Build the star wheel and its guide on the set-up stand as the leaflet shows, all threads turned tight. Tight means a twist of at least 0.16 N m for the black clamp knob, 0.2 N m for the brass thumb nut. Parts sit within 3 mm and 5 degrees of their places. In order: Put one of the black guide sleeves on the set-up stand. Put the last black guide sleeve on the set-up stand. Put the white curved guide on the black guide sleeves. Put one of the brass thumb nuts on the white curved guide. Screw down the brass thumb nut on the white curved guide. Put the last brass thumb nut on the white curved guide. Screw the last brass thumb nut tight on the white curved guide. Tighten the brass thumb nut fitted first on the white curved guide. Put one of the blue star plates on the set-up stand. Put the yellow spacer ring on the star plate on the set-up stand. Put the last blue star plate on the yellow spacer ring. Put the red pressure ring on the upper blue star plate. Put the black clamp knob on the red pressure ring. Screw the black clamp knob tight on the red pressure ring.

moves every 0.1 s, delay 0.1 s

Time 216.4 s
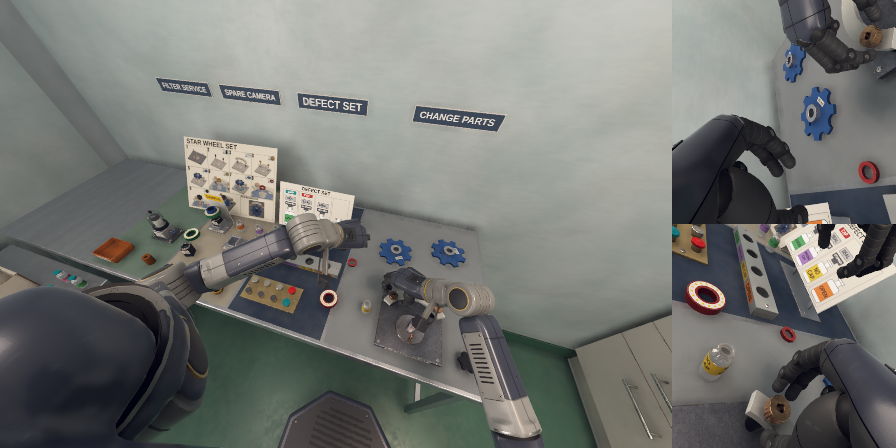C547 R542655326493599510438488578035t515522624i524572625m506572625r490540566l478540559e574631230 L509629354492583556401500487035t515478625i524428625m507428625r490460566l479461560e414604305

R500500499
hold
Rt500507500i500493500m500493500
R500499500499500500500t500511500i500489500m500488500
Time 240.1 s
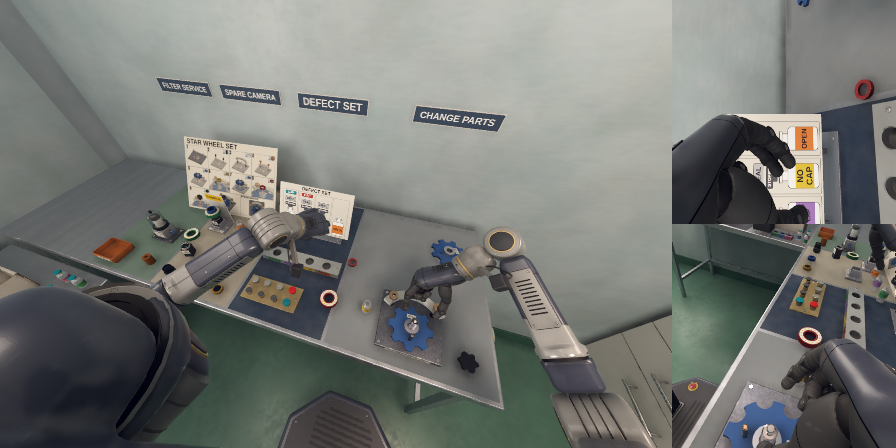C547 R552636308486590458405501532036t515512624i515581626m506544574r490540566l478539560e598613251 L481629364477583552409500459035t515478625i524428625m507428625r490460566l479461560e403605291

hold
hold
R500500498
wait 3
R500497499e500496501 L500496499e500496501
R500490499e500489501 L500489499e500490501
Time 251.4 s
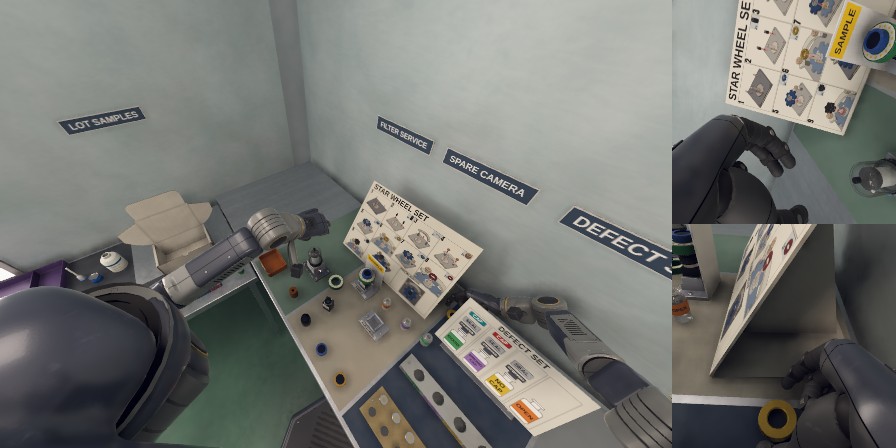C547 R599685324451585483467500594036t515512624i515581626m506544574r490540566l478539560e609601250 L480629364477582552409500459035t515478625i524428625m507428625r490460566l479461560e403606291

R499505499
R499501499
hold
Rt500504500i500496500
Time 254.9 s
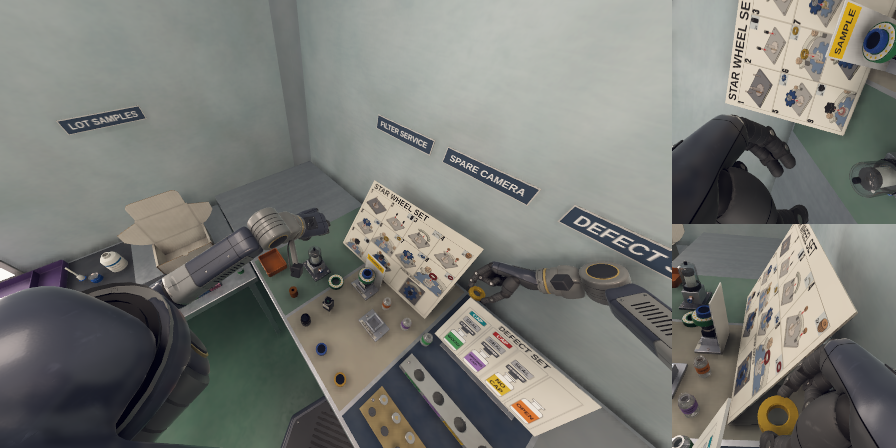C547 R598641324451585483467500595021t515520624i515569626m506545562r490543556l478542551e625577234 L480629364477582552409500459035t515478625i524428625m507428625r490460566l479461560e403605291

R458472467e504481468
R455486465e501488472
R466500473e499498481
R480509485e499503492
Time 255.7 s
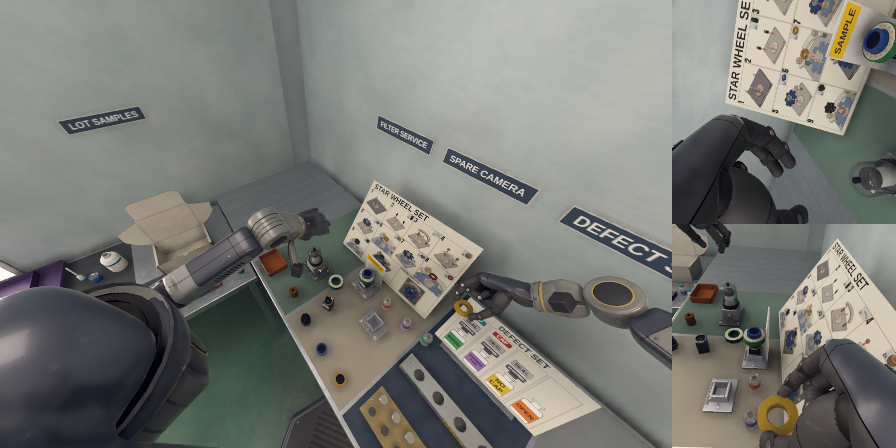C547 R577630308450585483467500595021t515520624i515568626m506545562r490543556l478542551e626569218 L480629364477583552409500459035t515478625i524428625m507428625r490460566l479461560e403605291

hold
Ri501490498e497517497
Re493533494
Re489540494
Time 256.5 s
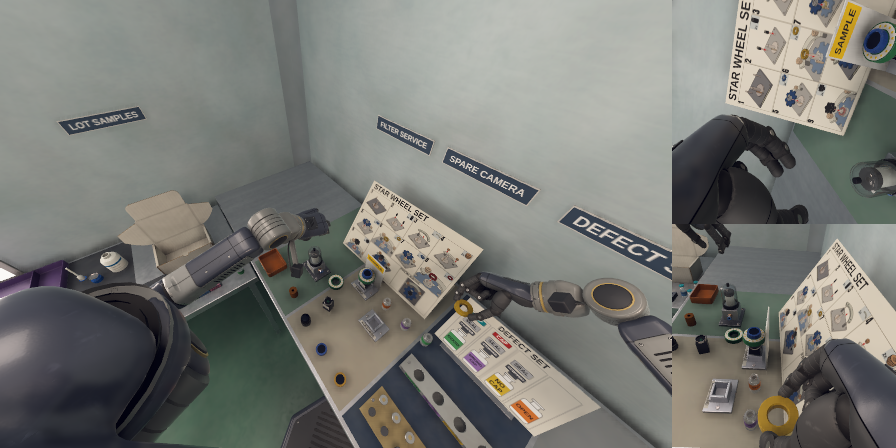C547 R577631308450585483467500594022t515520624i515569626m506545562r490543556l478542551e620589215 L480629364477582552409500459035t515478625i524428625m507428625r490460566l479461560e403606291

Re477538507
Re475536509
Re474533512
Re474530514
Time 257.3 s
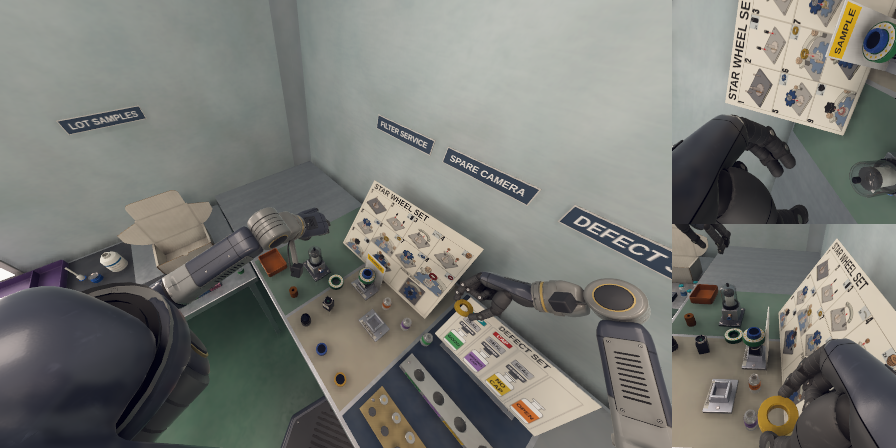C547 R577630308450585483467500595022t515520624i515569626m506545562r490543556l478542551e599617223 L481629364477582552409500459035t515478625i524428625m507428625r490460566l479461560e403605291

hold
hold
B496497499
B491492497
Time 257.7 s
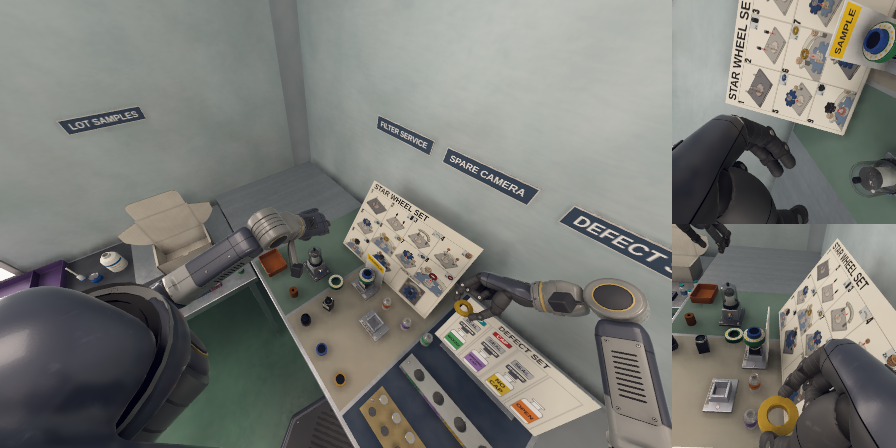C547 R577630308450585483467500594022t515520624i515569626m506545562r490543556l478542551e599618223 L480629364477582552409500459035t515478625i524428625m507428625r490460566l479461560e403605291

B485488494
B479483492
B474479490
B469475488
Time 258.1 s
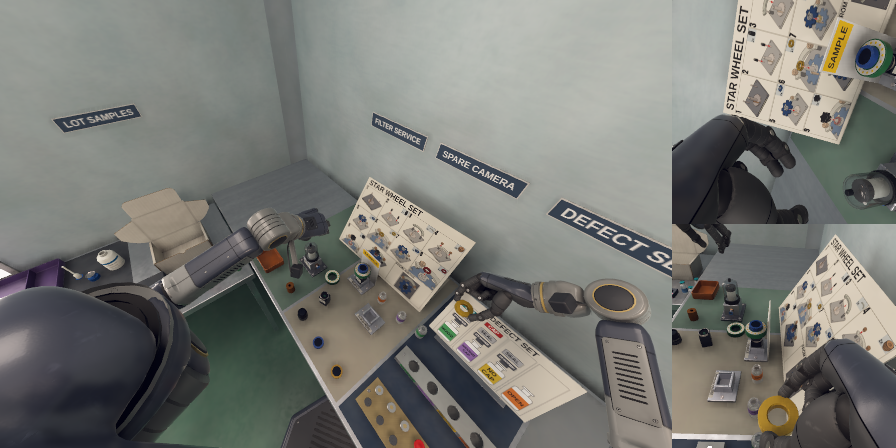C547 R577630307451585483467500594022t515520624i515569626m506545562r490543556l478542551e599618221 L481629363477583552409500459035t515478625i524428625m507428625r490460566l479461560e404605289

B464471486
B460468485
B456465484
B453463482
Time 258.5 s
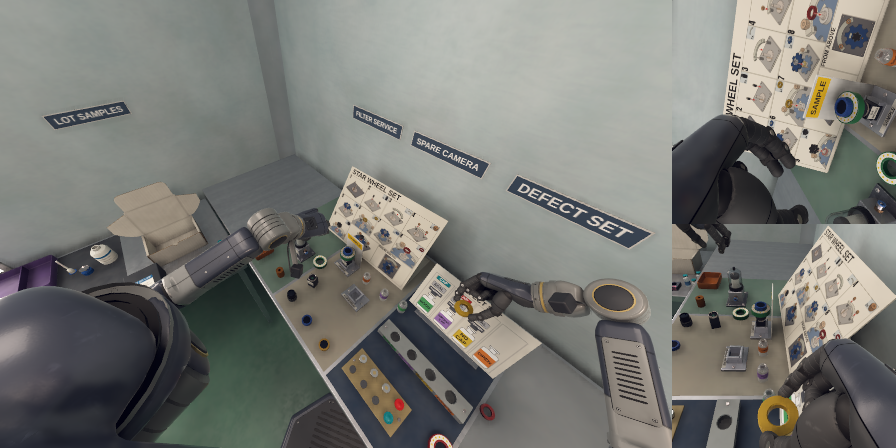C547 R577630307450585483467500594022t515520624i515569626m506545562r490543556l478542551e599618222 L480629364477583552409500459035t515478625i524428625m507428625r490460566l479461560e403605290

B450460481
B448458480
B446457480
B444456479
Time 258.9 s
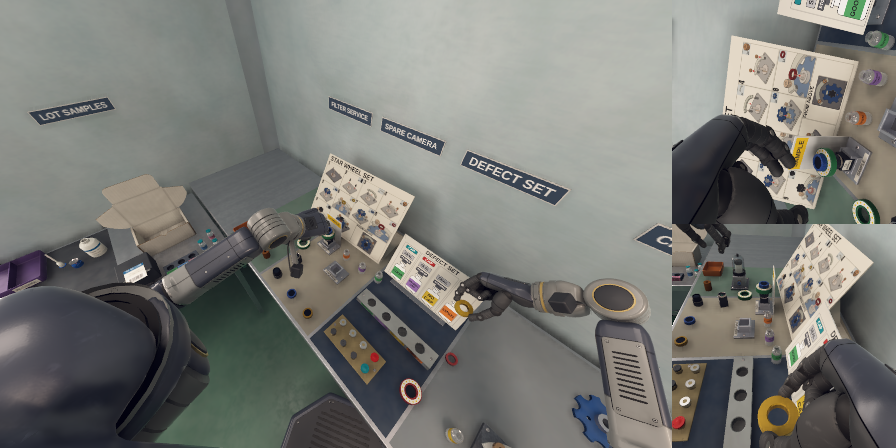C547 R577630308450585483467500594022t515520624i515569626m506545562r490543556l478542551e599618223 L480629364477583552409500459035t515478625i524428625m507428625r490460566l479461560e403605290

B444456479
B444456479
B445456479
B446457479
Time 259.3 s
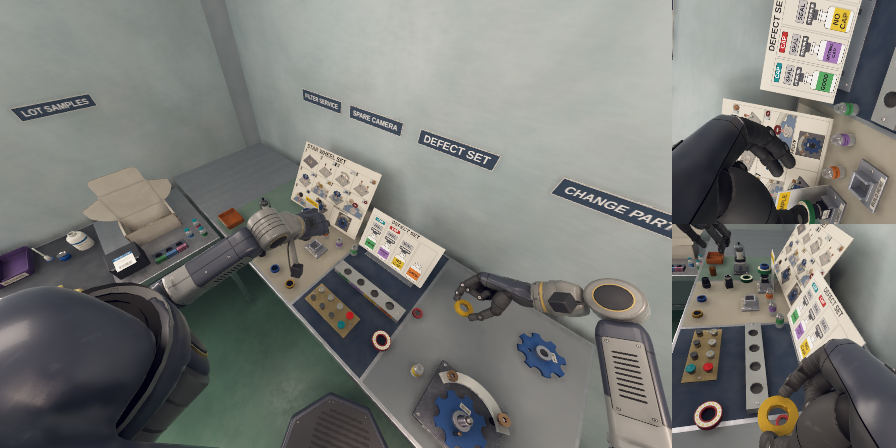C547 R577630308450585483467500594022t515520624i515569626m506545562r490543556l478542551e598618223 L480629364477582552409500459035t515478625i524428625m507428625r490460566l479461560e403605291

B448459480
B450461482
B453463483
B457466484
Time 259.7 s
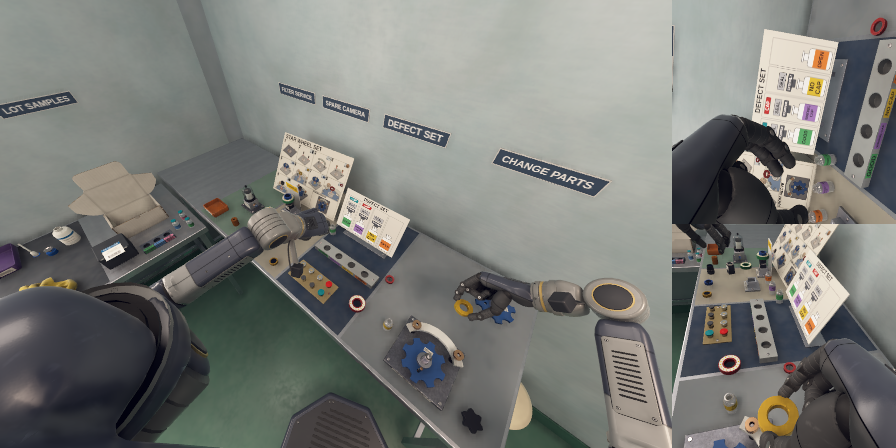C547 R577630308450585483467500594022t515520624i515569626m506545562r490543556l478542551e598618224 L480629364477582552409500459035t515478625i524428625m507428625r490460566l479461560e403605291

B461469485
B466472487
B471476488
B475480490
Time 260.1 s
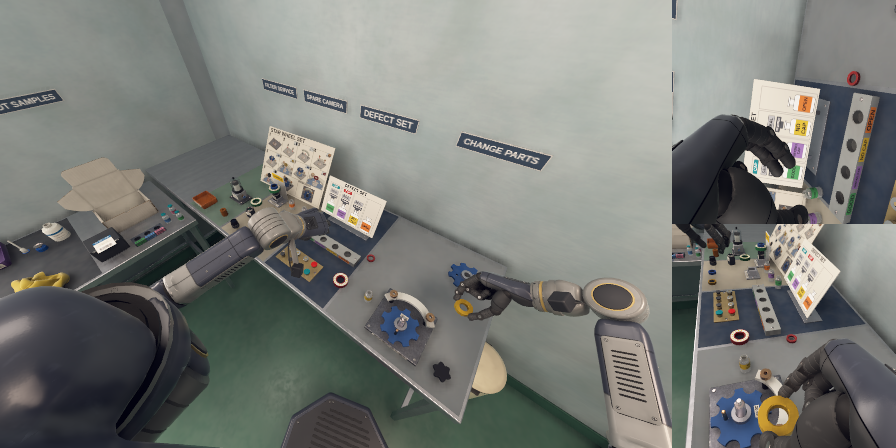C547 R577630308450585483467500594022t515520624i515569626m506545562r490543556l478542551e599618224 L480629365477582552409500459035t515478625i524428625m507428625r490460566l479461560e403606292

B480484493
B486489495
B493494497
hold
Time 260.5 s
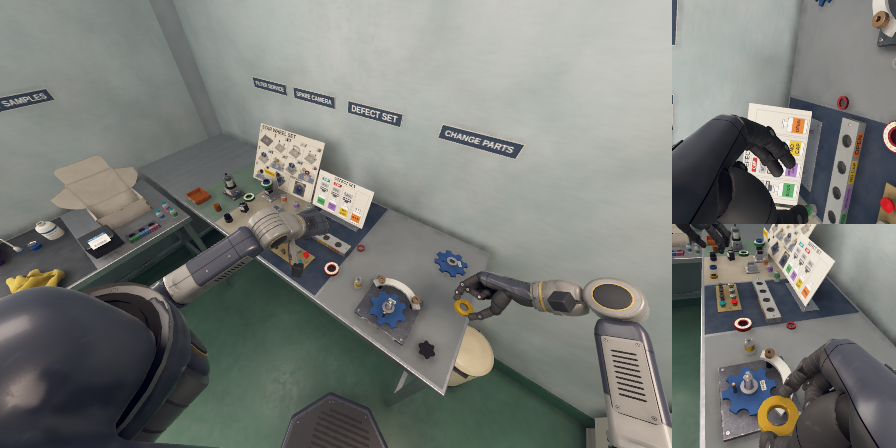C547 R577630309450585483467500594022t515520624i515569626m506545562r490543556l478542551e598618225 L480629365477582552409500459035t515478625i524428625m507428625r490460566l479461560e403606292

hold
hold
hold
hold
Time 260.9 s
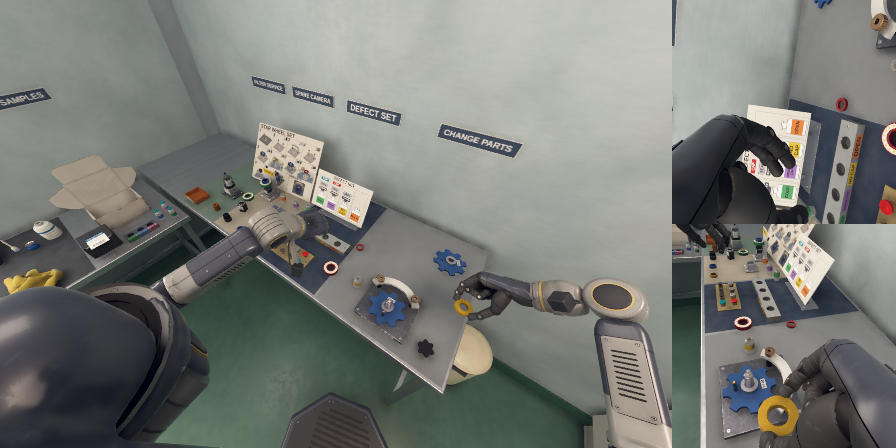C547 R577631308450585483467500594022t515520624i515569626m506545562r490543556l478542551e599618223 L481629364477583552409500459035t515478625i524428625m507428625r490460566l479461560e403605291

hold
hold
hold
hold
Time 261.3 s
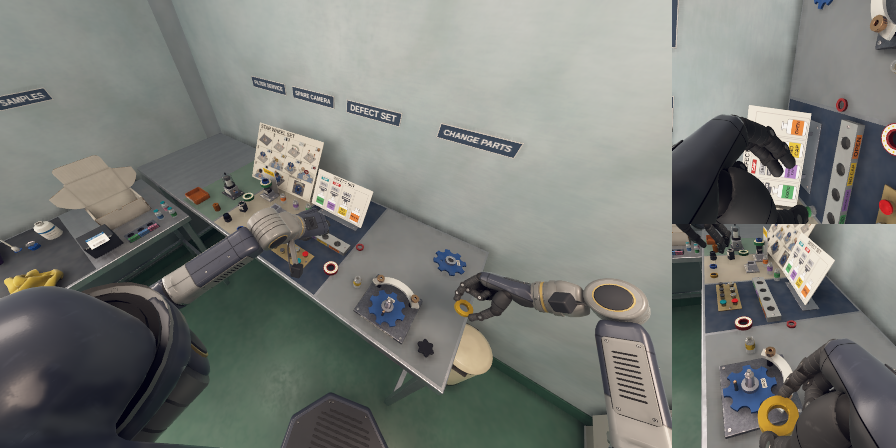C547 R577630308450585483467500594022t515520624i515569626m506545562r490543556l478542551e599618223 L480629364477582552409500459035t515478625i524428625m507428625r490460566l479461560e403606291

hold
R499500499 L499500499
R500504498e500504501 L499504498e500504501
R500510498e501511501 L500510498e500511501
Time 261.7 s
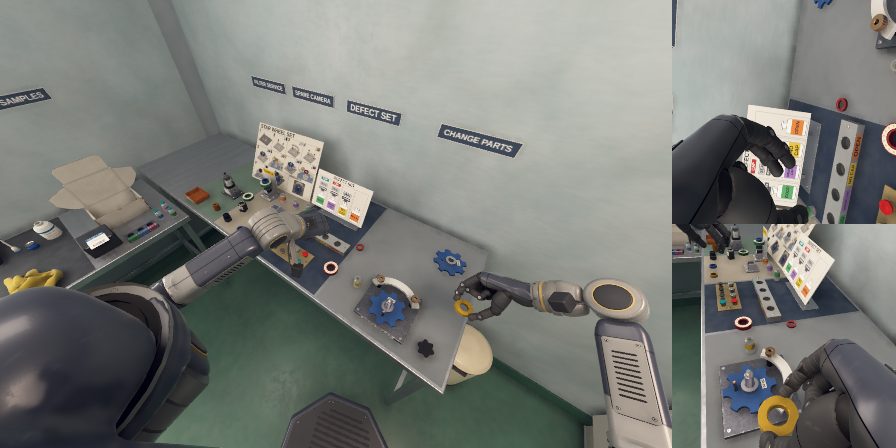C547 R577631308450585483467500594022t515520624i515569626m506545562r490543556l478542551e599618223 L480629364477583552409500459035t515478625i524428625m507428625r490460566l479461560e403605291

R500517499e501517501 L500517499e501518501
R499522499e500521500 L500522499e501522500
R499527499e498523500 L500527499e501524498
R500524499e498522500 L499524499e501523499
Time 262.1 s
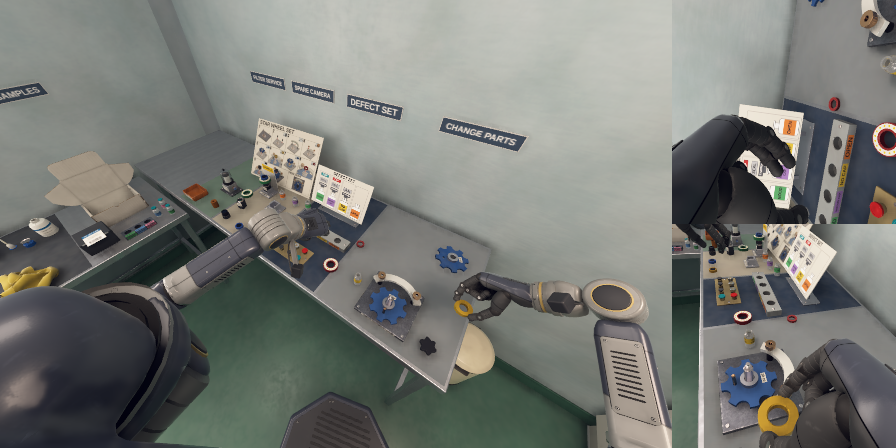C547 R577631308450585483467500594022t515520624i515569626m506545562r490543556l478542551e599618223 L481630364477582552409500459035t515478625i524428625m507428625r490460566l479461560e403606291

R500520499e500520501 L499520499e500521500
R499518499e501520501 L500518499e500520501
R499519499e501520501 L500519499e500520501
R500519499e501520501 L499519499e500520501
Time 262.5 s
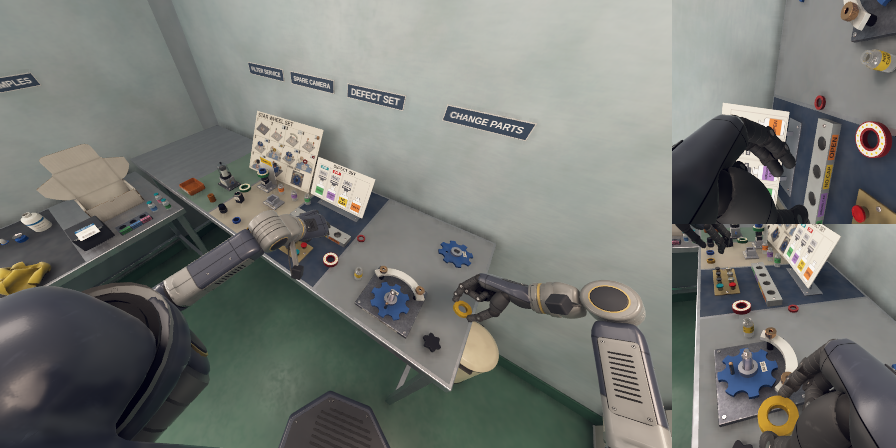C547 R577632308450585483467500594022t515520624i515569626m506545562r490543556l478542551e598618223 L481631364477582552409500459035t515478625i524428625m507428625r490460566l479461560e403606290

R500520499e501520500 L499520499e500520501
R500520499e501520500 L500520499e500520501
R500519499e501520501 L500519499e501520501
R500519499e500520501 L500519499e501520501
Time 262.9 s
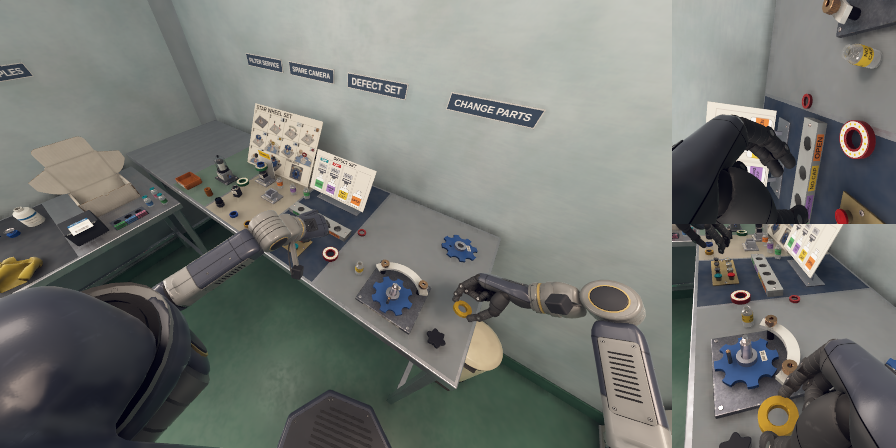C547 R577632308450585483467500594022t515520624i515569626m506545562r490543556l478542551e598618223 L480631364477582552409500459035t515478625i524428625m507428625r490460566l479461560e403606290

R499518499e501519501 L500518499e500519501
R499514499e503518501 L500514499e499517503
R500508499e504512501 L499507499e499511504
R500502499
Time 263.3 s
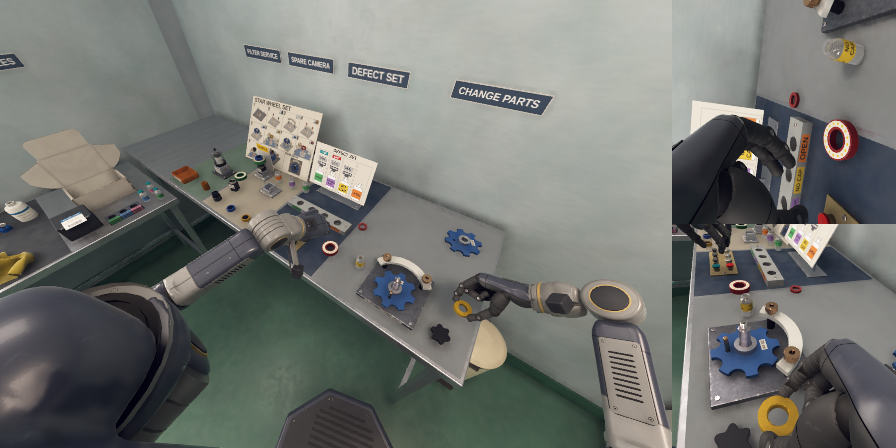C547 R577631308450585483467500594022t515520624i515569626m506545562r490543556l478542551e598618223 L481630364477582552409500459035t515478625i524428625m507428625r490460566l479461560e403606291

hold
hold
hold
hold
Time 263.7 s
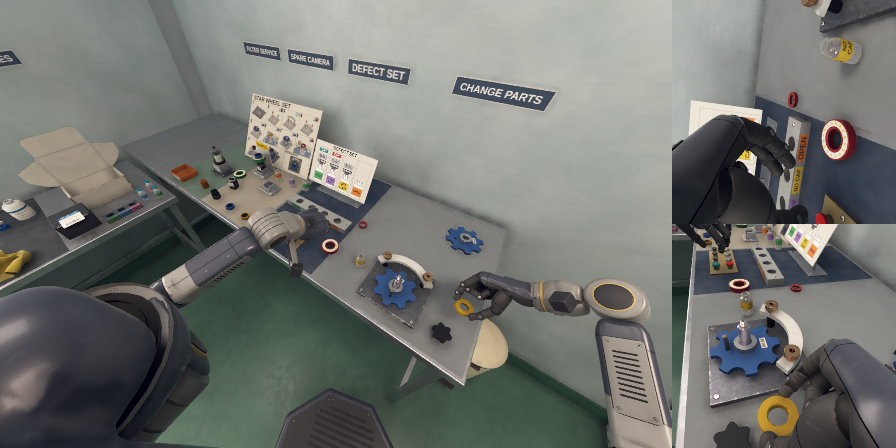C547 R577630308450585483467500594022t515520624i515569626m506545562r490543556l478542551e599618223 L480629364477582552409500459035t515478625i524428625m507428625r490460566l479461560e403605291

R497491501500501500500
R492483505500502500500 L500500499
R479484515500505500500
R467490525500508500500
R459493531500510500500
